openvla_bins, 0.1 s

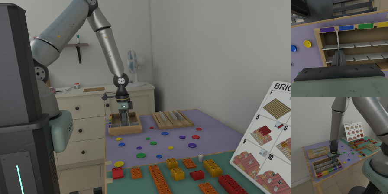R -105 137 1004, 6 98 21, -14 -20 97, 2. Base. Camera 369, -6 -98 -21

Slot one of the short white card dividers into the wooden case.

128 128 128 128 128 129 34 128 128 128
